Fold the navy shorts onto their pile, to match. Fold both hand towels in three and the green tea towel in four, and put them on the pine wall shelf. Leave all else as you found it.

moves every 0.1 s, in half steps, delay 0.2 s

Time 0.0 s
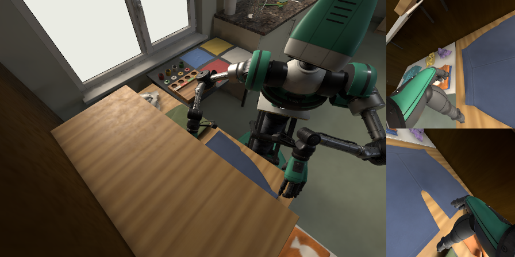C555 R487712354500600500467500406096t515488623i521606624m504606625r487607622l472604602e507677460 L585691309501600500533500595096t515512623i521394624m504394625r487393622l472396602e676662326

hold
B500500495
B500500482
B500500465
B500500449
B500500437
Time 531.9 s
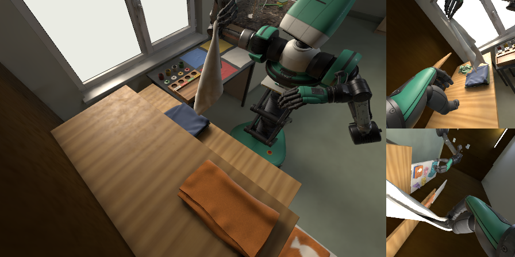C555 R520585431448526419584500446000t516541624i522552626m506549625r488547622l472549609e527635534 L589642372454588510586547480041t515481624i521425625m504425625r487424622l472422609e683677358

hold
hold
hold
hold
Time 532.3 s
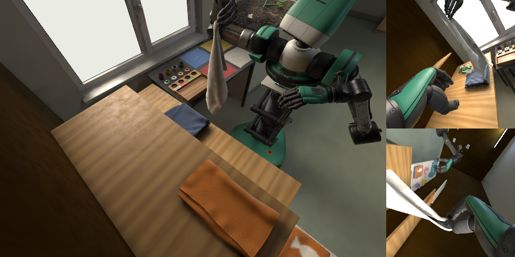C555 R520585431448526419584500446000t516541624i522552626m506549625r488547622l472549609e527635534 L589642372454588510586547480041t515481624i521425625m504425625r487424622l472422609e683677358

hold
hold
hold
hold
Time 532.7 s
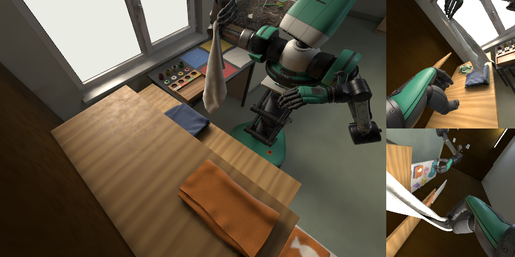C555 R520585431448526419584500446000t516541624i522552626m506549625r488547622l472549609e527635534 L589642372454588510586547480041t515481624i521425625m504425625r487424622l472422609e683677358

hold
hold
hold
hold
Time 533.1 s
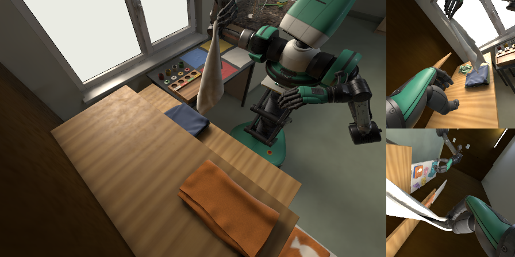C555 R520585431448526419584500446000t516541624i522552626m506549625r488547622l472549609e527635534 L589642372454588510586547480041t515481624i521425625m504425625r487424622l472422609e683677358

hold
hold
hold
hold
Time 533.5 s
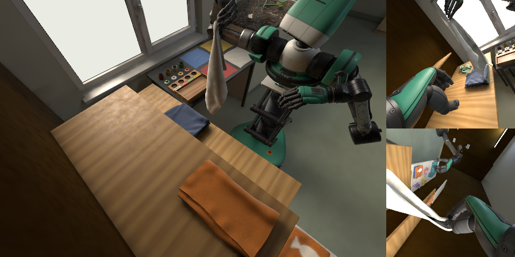C555 R520585431448526419584500446000t516541624i522552626m506549625r488547622l472549609e527635534 L589642372454588510586547480041t515481624i521425625m504425625r487424622l472422609e683677358

hold
hold
hold
hold
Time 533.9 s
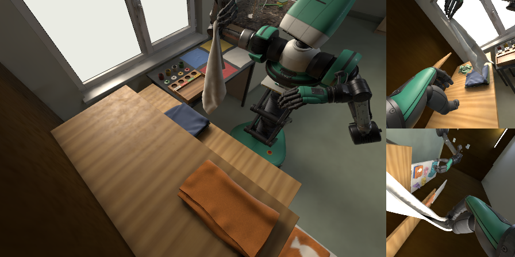C555 R520585431448526419584500446000t516541624i522552626m506549625r488547622l472549609e527635534 L589642372454588510586547480041t515481624i521425625m504425625r487424622l472422609e683677358

hold
hold
hold
hold
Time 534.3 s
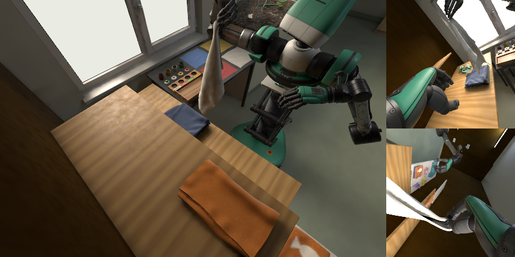C555 R520585431448526419584500446000t516541624i522552626m506549625r488547622l472549609e527635534 L589642372454588510586547480041t515481624i521425625m504425625r487424622l472422609e683677358

hold
hold
hold
hold
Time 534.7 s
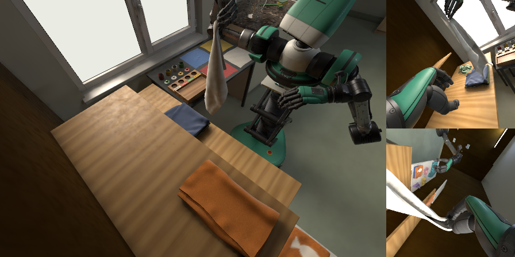C555 R520585431448526419584500446000t516541624i522552626m506549625r488547622l472549609e527635534 L589642372454588510586547480041t515481624i521425625m504425625r487424622l472422609e683677358

hold
hold
hold
hold
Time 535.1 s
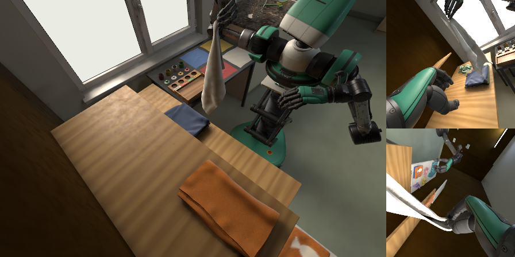C555 R520585431448526419584500446000t516541624i522552626m506549625r488547622l472549609e527635534 L589642372454588510586547480041t515481624i521425625m504425625r487424622l472422609e683677358

hold
hold
hold
hold
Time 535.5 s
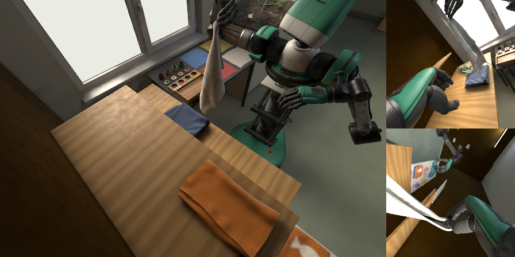C555 R520585431448526419584500446000t516541624i522552626m506549625r488547622l472549609e527635534 L589642372454588510586547480041t515481624i521425625m504425625r487424622l472422609e683677358

hold
hold
Rm499488493
hold
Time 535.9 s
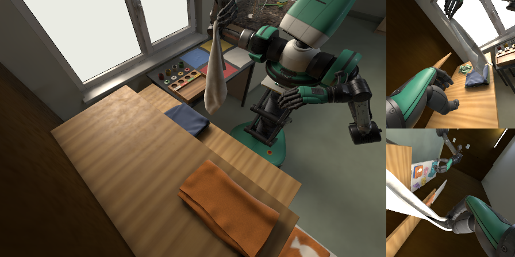C555 R520585431448526419584500446000t516541624i522552626m506549625r488547622l472549609e527635534 L589642372454588510586547480041t515481624i521425625m504425625r487424622l472422609e683677358

hold
hold
hold
Le511492498
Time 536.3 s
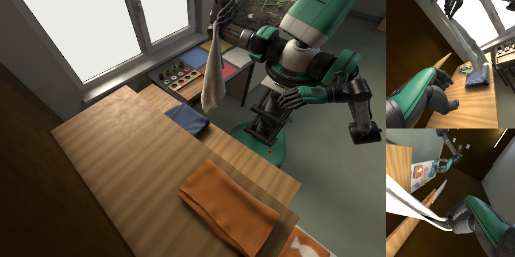C555 R520585431448526419584500446000t516541624i522552626m505548625r488547622l472549609e527635534 L589642372454588510586547480041t515481624i521425625m504425625r487424622l472422609e683677358

Le536468494
Le559448492
L502498501e564438494
Le561436497
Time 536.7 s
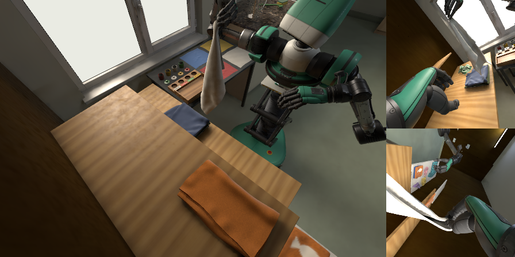C555 R520585431448526419584500446000t516541624i522552626m505548625r488547622l472549609e527635534 L589642372454588510586547480041t515481624i521425625m504425625r487424622l472422609e689671357

Le551438502
Le547442505
Le542446507
L500500500e531448507
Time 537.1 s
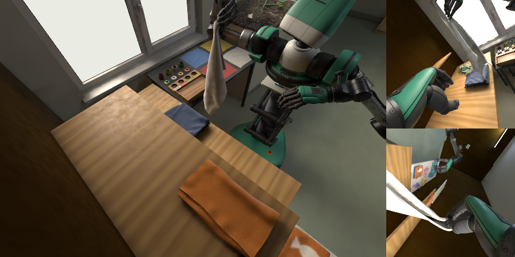C555 R520585431448526419584500446000t516541624i522552626m505548625r488547622l472549609e527635534 L589642372454588510586547480041t515481624i521425625m504425625r487424622l472422609e700659357

Le525456507
Le521462508
Lt500498500i500501500m500501500r500501500l500501500e521470508
R498498495 L497500497501498503500t500495500i500505500m500505500r500505500l500505500
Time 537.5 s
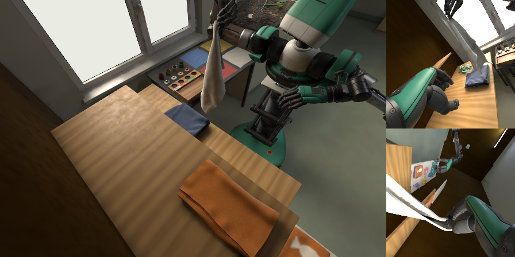C555 R520585431448526419584500446000t516541624i522552626m505548625r488547622l472549609e527635534 L589642372454588510586547480041t515481624i521425625m504425625r487424622l472422609e706650358

R496500488503500499500 L494502493503496503500
R492500476503500497500 L489506485509492505500t500499500i500501500m501500500
R487500465506500496500 L482506478512490509500t500490498i500505499m500502499
R485500456506502496500 L478510473513486511500t500501500i501500500m500500501e507498505
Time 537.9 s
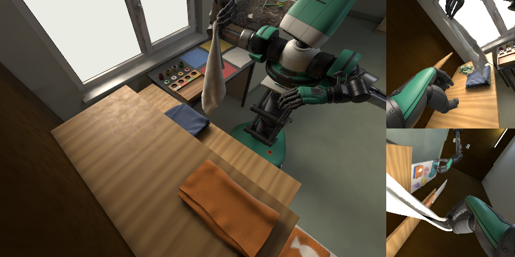C555 R519585429448527419584500446000t516541624i522552626m505548625r488547622l472549609e526635531 L587643371452587511585550484033t515477624i521429625m504429625r487429622l472427609e707648359

R482500451506502496500 L474510471516484515500t500493499i500504500m500503500
R482500451506502496500 L474510471517482517500t500504501i500499500m500501500
R485504449508502495500 L476512472518482515500m500501500
R487502450508502496500 L478510475516482515500i500499500
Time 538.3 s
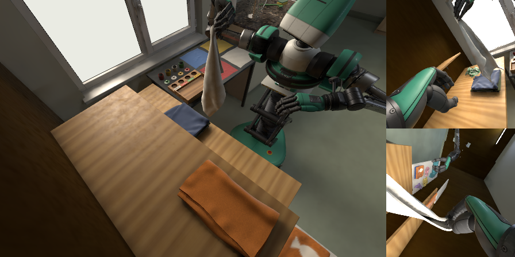C555 R515586419448533421583499445000t516541624i522552626m505548625r488547622l472549609e522632522 L582645365442580515581558499027t515473624i521432625m504430625r487429622l472427609e708648360

R488502451506500496500 L479512477516480515500
R492502454507500494500 L482510480518480515500
R493504457507502494500 L485510484518482515500
R496502458506502496500 L488510487518482515500
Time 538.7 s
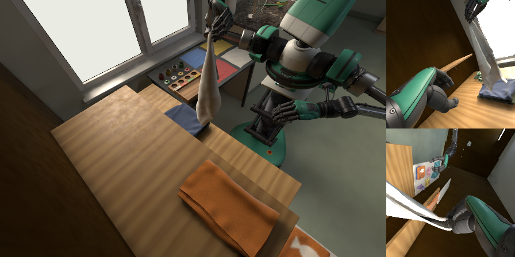C555 R513587408449540424583499444000t516541624i522552626m505548625r488547622l472549609e520629512 L577647360431571516573566519031t515476624i521430625m504430625r487429622l472427609e709649360

R498504459506502496500 L491510490518480515500
R500504460508502496500 L491510495518480515500
R502504460508502495500e503480465 L492510499520480516500
R504506461507500494500e503484469 L489508502519480518500
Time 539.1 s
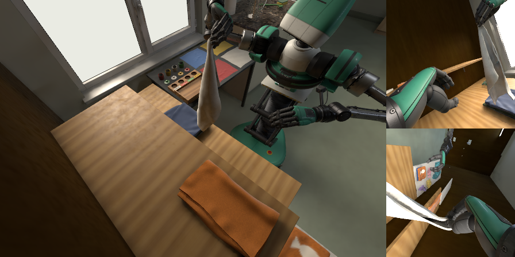C555 R513588400450546427582500443000t516541624i522552626m505548625r488547622l472549609e520626504 L574649358422562514562570536031t515476624i521431625m504430625r487429622l472427609e710651361

R504508461506500496500 L487508501519478518500e485550499
R505508459506500496500 L486508503519478518500e480558501
R507508460506502496500 L486506503521480518500
R508508460507502494500 L485508505521480518500
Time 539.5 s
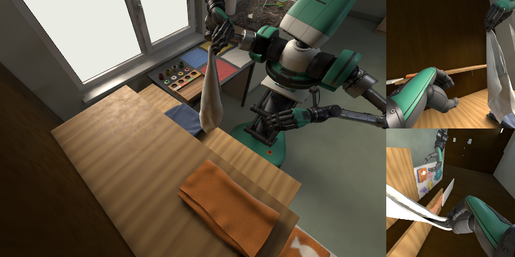C555 R513590391451551429582499443000t516541624i522552626m505548625r488547622l472549609e520623497 L571650359414550510547570554031t515476624i521431625m504430625r487429622l472427609e707660361

R510510461508502496500 L485508507520478516500
R510510463508502496500 L484508509520478516500
R510510463506502496500 L484508509520480516500
R511508464507500494500 L485510511519480518500
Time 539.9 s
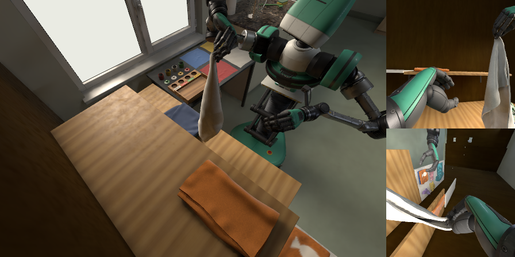C555 R515593384452556433581500442000t516541624i522552626m505548625r488547622l472549609e522621490 L568651360408538503530566569031t515476624i521431625m504430625r487429622l472427609e700676363

R513510464507500494500 L484510513519478518500
R513510466507500494500 L486508514520478516500e445570533
R512510468506502496500 L487508512520480516500e445560533
R511510470508502496500 L489506513520480516500e447556540
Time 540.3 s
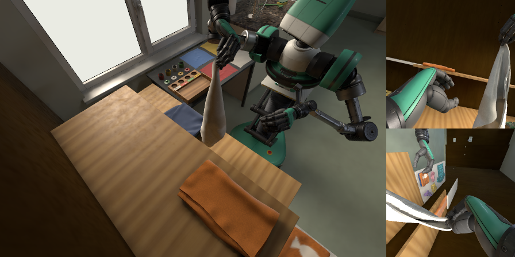C555 R517595377454561435581499441000t516541624i522552626m505548625r488547622l472549609e524619483 L565652362404529495513559580031t515476624i521431625m504430625r487429622l472427609e689692369

R514510469508502496500 L489508513520480516500e445556545
R515508471506500496500 L491506514519480518500e446548548
R515512471506500496500 L491508514520480516500
R515510471506500496500 L491506514520478516500
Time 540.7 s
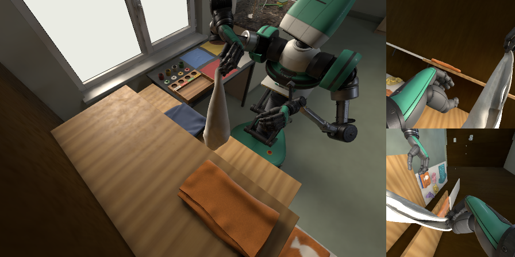C555 R520597371455566439580500441000t516541624i522552626m505548625r488547622l472549609e526617476 L563653364403519484495548588031t515476624i521431625m504430625r487429622l472427609e678703378

R513510471506502496500 L491506514520478516500
R512510473504502495500 L493506514519480518500
R514510473506502496500 L494504517519480518500
R516510474506500496500 L494504517520480516500
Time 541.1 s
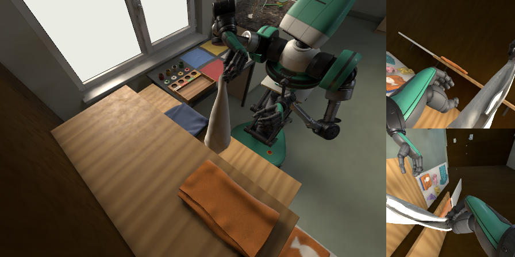C555 R523600365457569442580499440000t516541624i522552626m505548625r488547622l472549609e529616471 L562654366405510472477534591031t515476624i521431625m504430625r487429622l472427609e667710388

R516510474506500496500 L494504517520480516500e449506532
R515510476506502496500 L494504515520480516500e452496514
R515510476506502496500 L494504517520480516500e454490504
R515510478506500496500 L496502518518480515500e455488500
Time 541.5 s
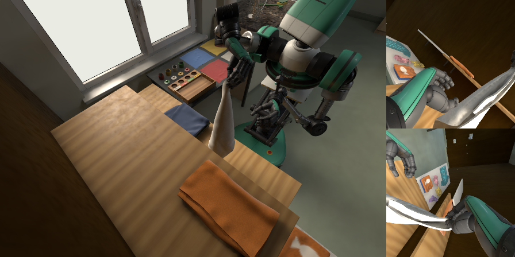C555 R526603360459573446579500439000t516541624i522552626m505548625r488547622l472549609e532615465 L561655369409504459461518590031t515476624i521431625m504430625r487429622l472427609e658712395

R514510480505500498500 L496502516516482515500e459486495
R512508485503500497500 L497502514513488511500e467490498
R510504491 L498500510510492508500e476496506
R506500496501500498500 L500500506505494504500
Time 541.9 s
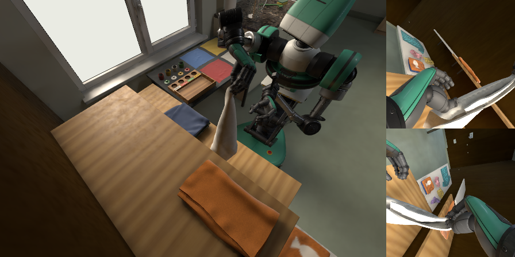C555 R529605356460576449579500439000t516541624i522552626m505548625r488547622l472549609e535614461 L560655371414500449449503586031t515476624i521431625m504430625r487429622l472427609e649709395

hold
hold
hold
R500500500
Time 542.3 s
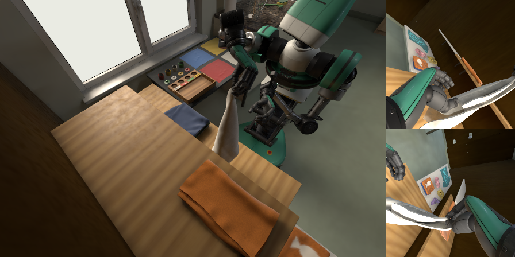C555 R529605355461577449579500439000t516541624i522552626m505548625r488547622l472549609e536614460 L560655372416500446446500584031t515476624i521431625m504430625r487429622l472427609e648709396

hold
hold
hold
hold
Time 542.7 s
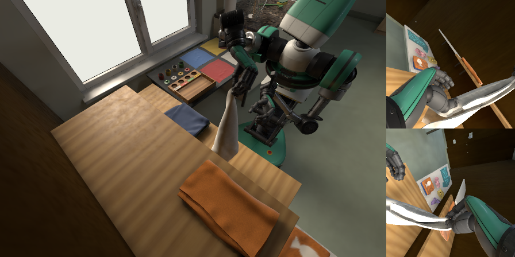C555 R529605355461577449579500439000t516541624i522552626m505548625r488547622l472549609e536614460 L560656372416500446446500584031t515476624i521431625m504430625r487429622l472427609e648709396

hold
hold
hold
L500498500
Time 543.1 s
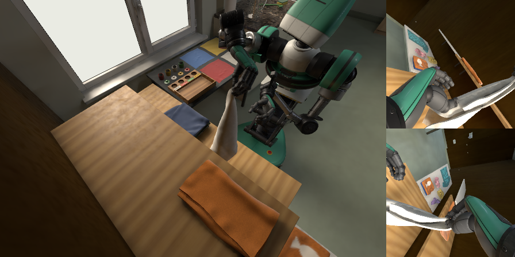C555 R529605355461577449579500439000t516541624i522552626m505548625r488547622l472549609e536614460 L560656372416500446446500584031t515476624i521431625m504430625r487429622l472427609e648709396

hold
hold
hold
hold
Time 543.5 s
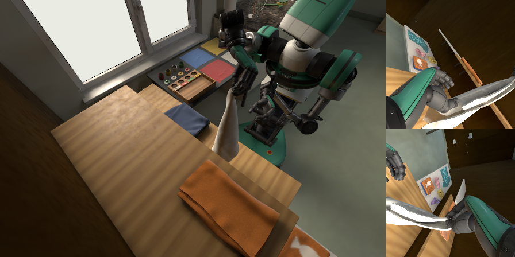C555 R529605355461577449579500439000t516541624i522552626m505548625r488547622l472549609e536614460 L560655372416500446446500584031t515476624i521431625m504430625r487429622l472427609e648709396

hold
R502498501
hold
hold
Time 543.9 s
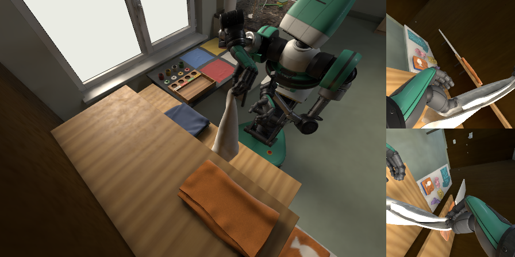C555 R529605355461577449579500439000t516541624i522552626m505548625r488547622l472549609e536614460 L560655372416500446446500584031t515476624i521431625m504430625r487429622l472427609e648709396

hold
hold
hold
hold
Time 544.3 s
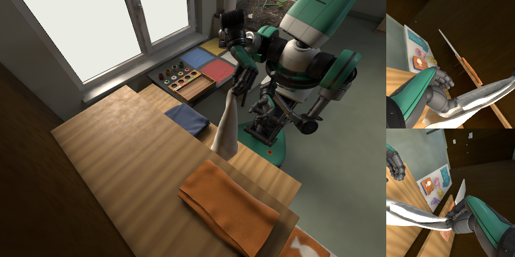C555 R529605355461577449579500439000t516541624i522552626m505548625r488547622l472549609e536614460 L560655372416500446446500584031t515476624i521431625m504430625r487429622l472427609e648709396

hold
hold
hold
hold
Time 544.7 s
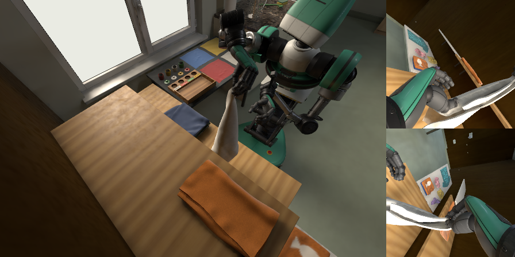C555 R529605355461577449579500439000t516541624i522552626m505548625r488547622l472549609e536614460 L560655372416500446446500584031t515476624i521431625m504430625r487429622l472427609e648709396

hold
hold
hold
hold
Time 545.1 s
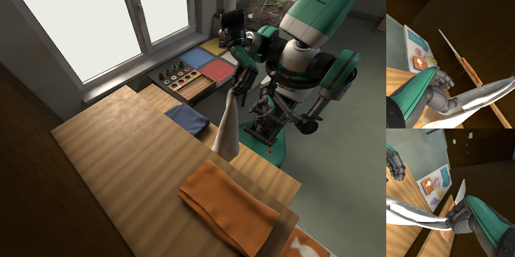C555 R529605355461577449579500439000t516541624i522552626m505548625r488547622l472549609e536614460 L560655372416500446446500584031t515476624i521431625m504430625r487429622l472427609e648709396

hold
hold
hold
hold
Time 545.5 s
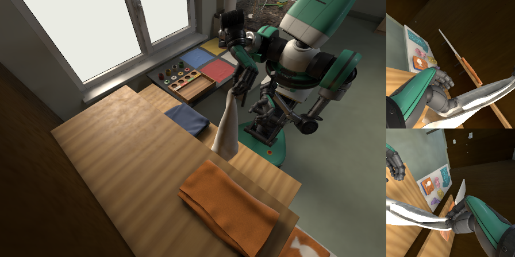C555 R529605355461577449579500439000t516541624i522552626m505548625r488547622l472549609e536614460 L560655372416500446446500584031t515476624i521431625m504430625r487429622l472427609e648709396

hold
hold
hold
hold
hold
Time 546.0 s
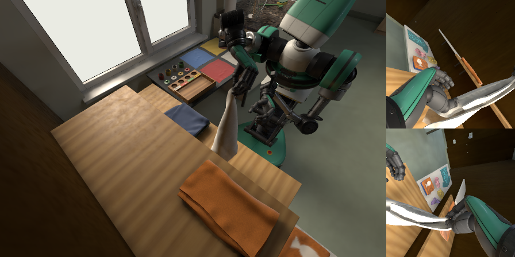C555 R529605355461577449579500439000t516541624i522552626m505548625r488547622l472549609e536614460 L560655372416500446446500584031t515476624i521431625m504430625r487429622l472427609e648709396

hold
hold
hold
hold
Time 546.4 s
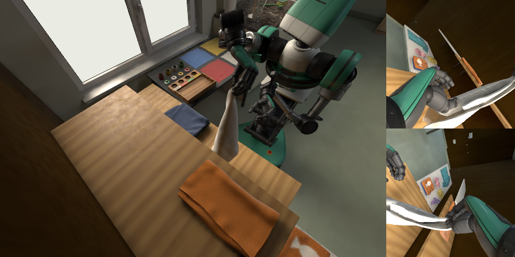C555 R529605355461577449579500439000t516541624i522552626m505548625r488547622l472549609e536614460 L560655372416500446446500584031t515476624i521431625m504430625r487429622l472427609e648709396

hold
hold
hold
hold
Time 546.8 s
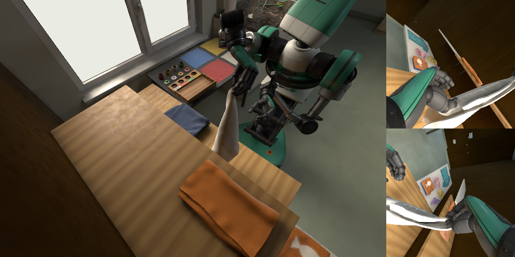C555 R529605355461577449579500439000t516541624i522552626m505548625r488547622l472549609e536614460 L560655372416500446446500584031t515476624i521431625m504430625r487429622l472427609e648709396

hold
hold
hold
hold
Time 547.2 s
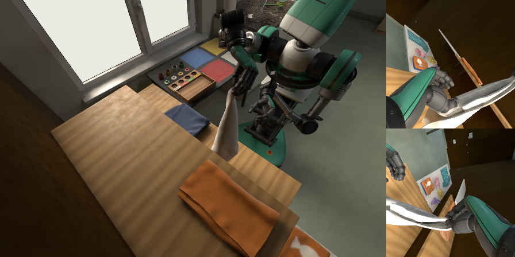C555 R529605355461577449579500439000t516541624i522552626m505548625r488547622l472549609e536614460 L560655372416500446446500584031t515476624i521431625m504430625r487429622l472427609e648709396

hold
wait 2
R498504495 L503506499503502499500
R493510491499500502500 L505512498
R485520482497500503500 L510520497501504496500
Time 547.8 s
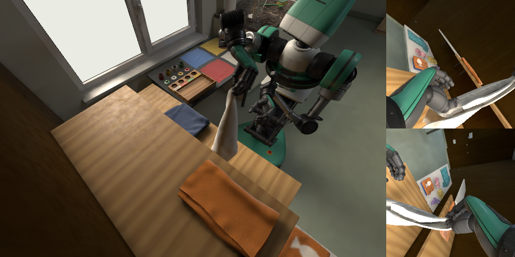C555 R529605355461577449579500439000t516541624i522552626m505548625r488547622l472549609e536614460 L560655372415500447447500585031t515476624i521431625m504430625r487429622l472427609e648709396

R481526478496500505500 L512526496501506496500
R479534477494500504500e492514499 L516534497502508494500
R482538478494500504500 L518536498504508495500
R486542486494502504500 L517540500504508495500
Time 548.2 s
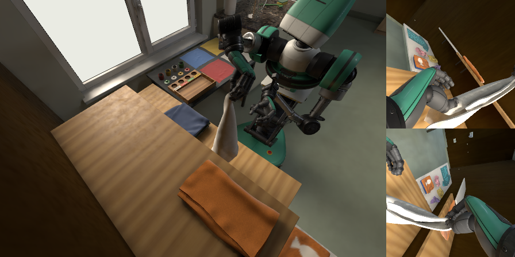C555 R526609351459575447579500439000t516541624i522552626m505549625r488547622l472549609e535617459 L562660371414503450450500586031t515476624i521431625m504430625r487429622l472427609e654711396

R492544493494500504500 L515540499504508495500e548506492
R496546499497500503500 L517542500502510494500e551504489
R502548501 L518542503502510494500e552502492
R503550503 L518546504502510494500e553502494
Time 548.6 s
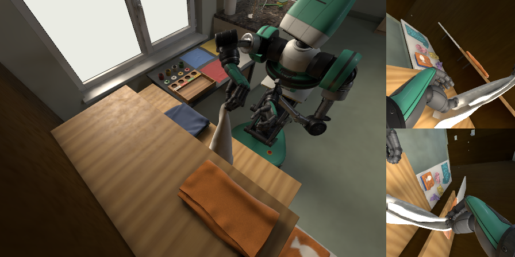C555 R523619349457571444579500439000t516541624i522552626m505549625r488547622l472549609e531622461 L565670371411508456456500590031t515476624i521431625m504430625r487429622l472427609e664713395

R504550506 L517544506502510494500e553498494
R506552507 L517546506502510494500e553496494
R506550507 L516542508502510494500
R507550509 L516540508502510494500
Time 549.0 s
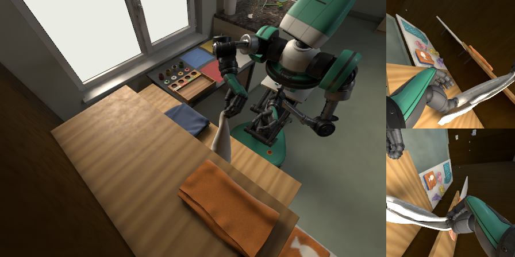C555 R524629349457571445579500439000t516541624i522552626m505549625r488547622l472549609e527628465 L569678372408511462461500592031t515476624i521431625m504430625r487429622l472427609e675712394

R509548510 L514540509502508494500
R511548511 L511538511502504494500
R515548512 L510536512502500494500
R517548517e486518525 L510534512502500494500
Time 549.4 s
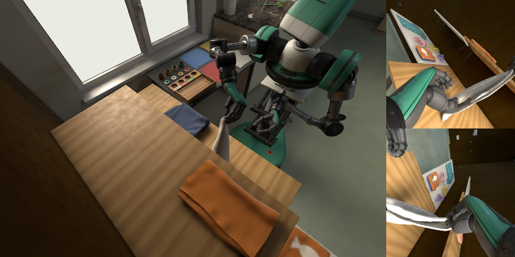C555 R526640351457571445579500439000t516541624i522552626m505549625r488547622l472549609e524633469 L572687375407516468467500594031t515476624i521431625m504430625r487429622l472427609e683712394

R520546520e487514529 L511532511502500494500
R524544522e488514527 L511532511502500494500
R526542522e489514528 L510530512502500494500e513498500
R527540525 L510528512502500494500
